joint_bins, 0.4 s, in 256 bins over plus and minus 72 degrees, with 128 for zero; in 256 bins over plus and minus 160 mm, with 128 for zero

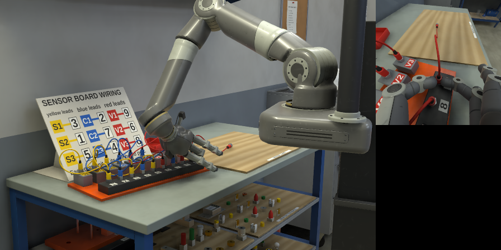R joints 23 60 35 115 -117 101 -128, 479 -149 56, -11 -79 -60, -99 14 0, 6, tips 0 -15 157, 30 100 174, 0 15 161, -30 100 174. Torso joints 865. Base. Camera -158 1385 506, 38 -90 -20, -92 -39 1

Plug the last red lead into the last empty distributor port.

128 128 128 128 128 128 128 46 128 118 130 128 139 119 128 139 130 128 139 119 128 128 128 128
